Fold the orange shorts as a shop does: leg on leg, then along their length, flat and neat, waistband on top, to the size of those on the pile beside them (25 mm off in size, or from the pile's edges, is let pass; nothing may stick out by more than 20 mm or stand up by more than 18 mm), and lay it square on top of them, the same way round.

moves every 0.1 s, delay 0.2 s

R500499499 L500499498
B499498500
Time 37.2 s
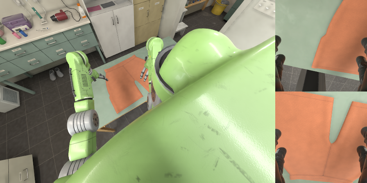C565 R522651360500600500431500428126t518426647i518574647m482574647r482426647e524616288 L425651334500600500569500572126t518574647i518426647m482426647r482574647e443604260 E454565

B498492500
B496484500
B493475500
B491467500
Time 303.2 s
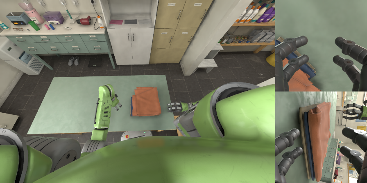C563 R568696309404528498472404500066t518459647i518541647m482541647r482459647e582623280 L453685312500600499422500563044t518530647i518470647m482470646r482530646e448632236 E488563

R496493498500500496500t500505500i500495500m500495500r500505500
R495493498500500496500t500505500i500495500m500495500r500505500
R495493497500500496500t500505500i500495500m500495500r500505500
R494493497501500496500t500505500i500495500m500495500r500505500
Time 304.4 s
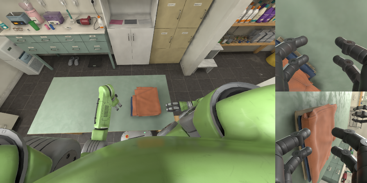C563 R563689307411546498454411499032t518476647i518524647m482525647r482476647e566618271 L453685312500600499422500563044t518530647i518470647m482470646r482530646e448632236 E488563

R486502497500500497500t500505500i500494500m500495500r500506500e485500491
R486502497501500497500t500505500i500494500m500495500r500506500e485499492
R487502497501500496500t500505500i500494500m500495500r500506500e486500491
R487502497500500496500t500505500i500494500m500495500r500506500e486501490
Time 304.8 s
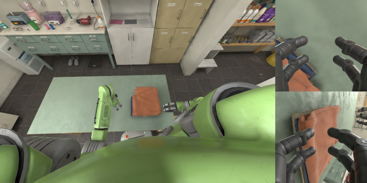C563 R557690306414551498449414499017t518483647i518517647m482518647r482483647e557619266 L453685312500600499422500563044t518530647i518470647m482470646r482530646e448631236 E488563

R487502497500500497500t500505500i500494500m500495500r500506500e487502491
R487501497500500497500t500505500i500494500m500495500r500506500e487502491
R488501498500500497500t500505500i500494500m500495500r500506500e488501491
R489501498500500497500t500505500i500495500m500495500e489501491
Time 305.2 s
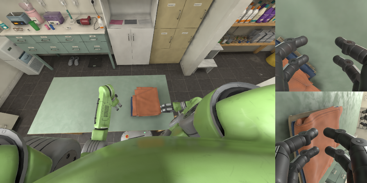C563 R552692305417555498445417499006t518489647i518511647m482513647r482489647e553620263 L453686312500600499422500563044t518530647i518470647m482470646r482530646e448632236 E488563

R490501497500500497500t500504500m500495500e490501491
R490501498500500497500t500501499i500497499r500502499e490500491
R491502498500500497500t500505498i500492497m500494498r500507497e491500492
R492501498501500498500e493500493
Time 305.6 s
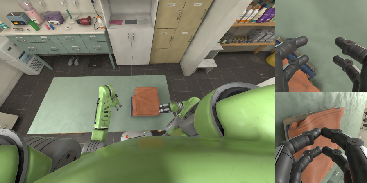C563 R547692304420560498440420499000t518494647i518507648m482508647r482494647e547620258 L453685312500600499422500563044t518530647i518470647m482470646r482530646e448632236 E488563

R495500498i500492497m500494497e495500495
Rt500505498e498500498
Ri500493497
Rt500504498m500495498
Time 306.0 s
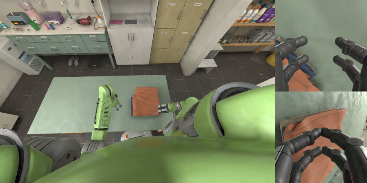C563 R545693304421562498438421499000t518494647i518506648m482507647r482495647e545620256 L453685312500600499422500563044t518530647i518470647m482470646r482530646e448632236 E488563

hold
Ri500494497
R500501499m500496498
R499503499
R499505499r500505497
R499506500t500503498
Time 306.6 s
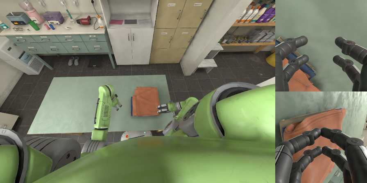C563 R544693304421561498439421499000t518494647i518506647m482508647r482495647e545620256 L453685312500600499422500563044t518530647i518470647m482470646r482530646e448632236 E488563

R500507500
R499508499i500495497
R499508499
R499508499m500496498
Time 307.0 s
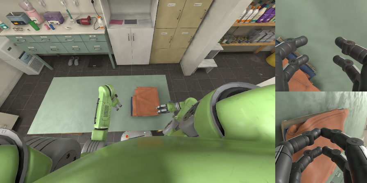C563 R544696304421561498439421499000t518493647i518506647m482508647r482495646e546622257 L453685312500600499422500563044t518530647i518470647m482470646r482530646e448632236 E488563

R499508499
R499508499
R499508499t500513494i500480490m500482491r500519490
R499507499t500523486i500467478m500468479r500532478
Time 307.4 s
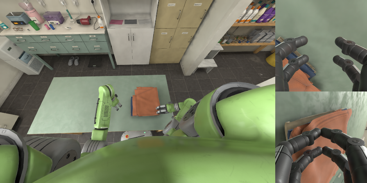C563 R544699304421561498439421499000t518494646i518506647m482508646r482495646e546623257 L453685312500600499422500563044t518530647i518470647m482470646r482530646e448632236 E488563

R499506500t500528482i500461471m500462473r500538472
R499506499r500537472
R499504499
R499502499i500461471
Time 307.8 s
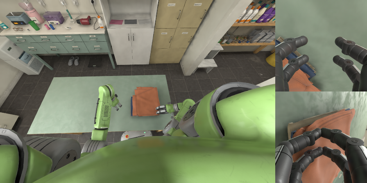C563 R544702304421561498439421499000t518496645i518505646m482507646r482498645e546625257 L453685312500600499422500563044t518530647i518470647m482470646r482530646e448632236 E488563

Ri500460471
hold
hold
Rr500537473
R500501499
hold
R499501499r500537472
R499501499
R499502499
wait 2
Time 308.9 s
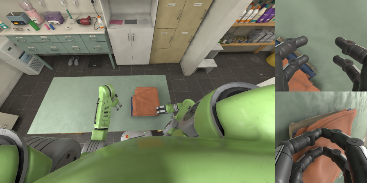C563 R544703304421562498438421498000t518496645i518505646m482507646r482498646e547626258 L453685312500600499422500563044t518530647i518470647m482470646r482530646e448632236 E488563

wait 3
R499498498
R499494498
R499491499
R500489500
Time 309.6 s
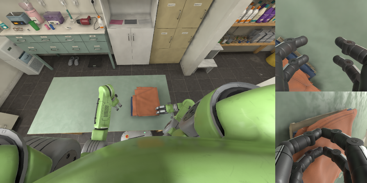C563 R544703304421562498438421498000t518496645i518505646m482507646r482498646e547626257 L453685312500600499422500563044t518530647i518470647m482470646r482530646e448632236 E488563

R500488500500500500500
R500488501
R499490504t500527483
R499492509
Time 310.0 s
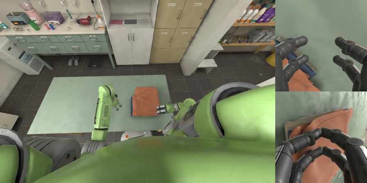C563 R544699304422562498438421499000t518496645i518505646m482507646r482498646e546623256 L453685312500600499422500563044t518530647i518470647m482470646r482530646e448632236 E488563

R498494512
R499494514i500461471r500536472
R499495514
R499496514
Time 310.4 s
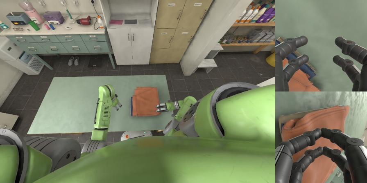C563 R543696307422562498438421499000t518496646i518505646m482507646r482498646e546622257 L453685312500600499422500563044t518530647i518470647m482470646r482530646e448632236 E488563

R499498514t500521488i500468479m500469481r500529480
R499499515t500514492i500477486m500478488r500520487
R499500515t500507496i500486493m500488494r500511494
R499500515t500500499i500496498m500498499r500501499
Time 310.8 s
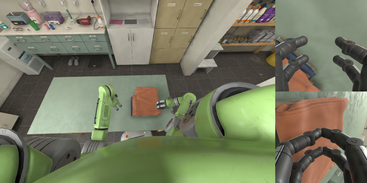C563 R543694313421562498438421499000t518496646i518505646m482507646r482498646e549622260 L453685312500600499422500563044t518530647i518470647m482470646r482530646e448632236 E488563

R499499514i500497498
R500499514r500501498
R499502514m500497498r500502498
R499504513
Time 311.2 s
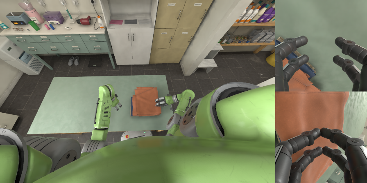C563 R542694321421562498438421499000t518493646i518506646m482508646r482495646e552623265 L453685312500600499422500563044t518530647i518470647m482470646r482530646e448632236 E488563

R499505511
R499506510
R499509506t500502499
R500510503
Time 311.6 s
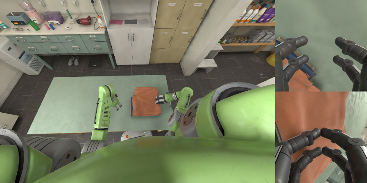C563 R542696326421562498438421499000t518493646i518506646m482508645r482495645e553624269 L453685312500600499422500563044t518530647i518470647m482470646r482530646e448632236 E488563

R500511500r500503499
R500510499t500507497i500489495m500490496r500511496
R500509499t500518490i500474484m500476486r500525485
R500508499t500527483i500463473m500464475r500537474
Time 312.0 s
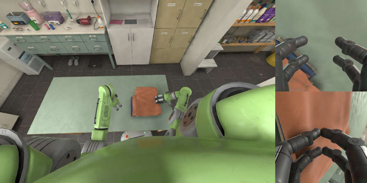C563 R542700328421561498439421499000t518493646i518506646m482508645r482495645e555626271 L453685312500600499422500563044t518530647i518470647m482470646r482530646e448632236 E488563

R500506499t500527483i500462472m500463474r500536473
hold
Rr500535474
hold
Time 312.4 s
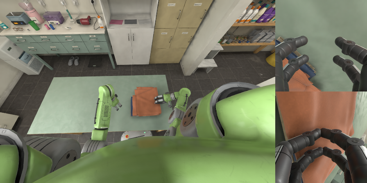C563 R542704328421562498438421499000t518495645i518504645m482507645r482498644e555627272 L453685312500600499422500563044t518530647i518470647m482470646r482530646e448632236 E488563

Rt500526484
hold
Rt500527483i500461472m500462474r500536473
Rr500536474
hold
Rr500536473
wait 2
R499496499
R499492499
R499488499
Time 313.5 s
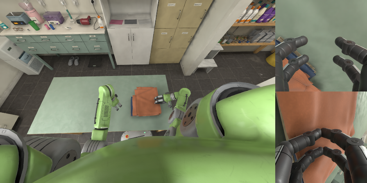C563 R542704328421562498438421499000t518496645i518505646m482508645r482498645e555627272 L453685312500600499422500563044t518530647i518470647m482470646r482530646e448632236 E488563

R500486499
R499485499
R500485499
R500487499
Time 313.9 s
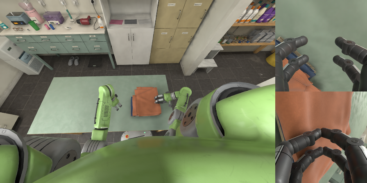C563 R542698328422562498438422499000t518496645i518505646m482507645r482498645e554625270 L453685312500600499422500563044t518530647i518470647m482470646r482530646e448632236 E488563

R500489499
hold
hold
Rt500526483i500462472r500535473
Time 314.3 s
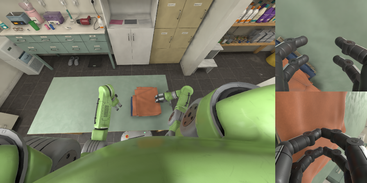C563 R542694328422562498438422499000t518496645i518505646m482507645r482498645e554623269 L453685312500600499422500563044t518530647i518470647m482470646r482530646e448632236 E488563

Rt500520488i500469479m500470481r500528480
R501499499t500516490i500474484m500475485r500522485
R505498498500500501500t500502497i500490493m500490494r500507494
R510498496500500503500t500474502i500522502m500520502r500475502
R514498495500500504500t500457501i500541502m500542501r500455502
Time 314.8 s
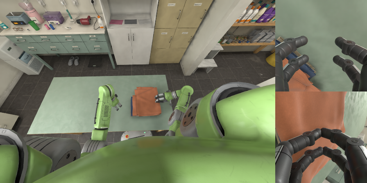C563 R542694328421562498438421499000t518495645i518505646m482507645r482498645e554623269 L453685312500600499422500563044t518530647i518470647m482470646r482530646e448632236 E488563

R515499494500500504500i500546503m500543502r500457503
R517498494500500504500t500476499i500531500r500469500
R517498493500500505500i500514498m500512499
R518498493500500505500t500498500m500503500r500495499
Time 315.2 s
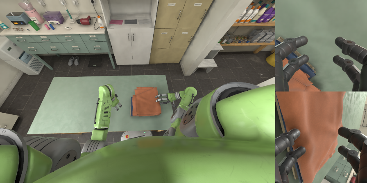C563 R548693326418557498443418499071t518455647i518542649m482544647r482458648e557623272 L453685312500600499422500563044t518530647i518470647m482470646r482530646e448632236 E488563

R519498493500500505500i500501499r500499499
R520497493500500505500i500499500m500499500
R520498492500500505500t500501500i500499500r500501500
R519499491500499505500e518500508
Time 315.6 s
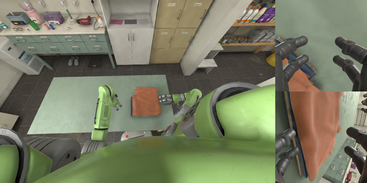C563 R556692324414551499449414499083t518450646i518550647m482550647r482450647e563622275 L453685312500600499422500563044t518530647i518470647m482470646r482530646e448632236 E488563

R518500491499499506500m500499500e519503508 Le500501500
R513503489499500507500r500501500
R509505487500500507500t500501500i500499500m500499500
R506507486500500507500
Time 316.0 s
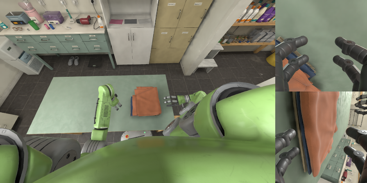C563 R564691320409542498458409500082t518451646i518549647m482549647r482451647e573621280 L453684312500600499422500563044t518530647i518470647m482470646r482530646e448631236 E488563

R507507487500500507500
R506507487500500506500
R506507488500499506500
R505506489500499506500
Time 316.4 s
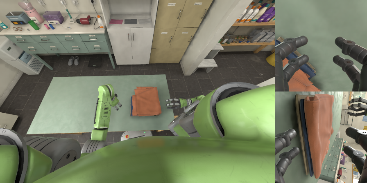C563 R566694315405533499467405500081t518452646i518548647m482549647r482451647e578622281 L453684312500600499422500563044t518530647i518470647m482470646r482530646e448631236 E488563

R505505489500500505500
R505505490500500504500
R504504491500500504500
R502502494
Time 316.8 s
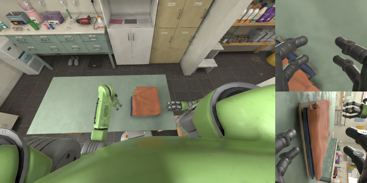C563 R568696311403524498476403500081t518452646i518548647m482549647r482451647e586623283 L453684312500600499422500563044t518530647i518470647m482470646r482530646e448631236 E488563

hold
hold
hold
R500497500500500499500t500493500i500506500m500506500r500494500 L498498498t500506500i500495500m500494500r500505500
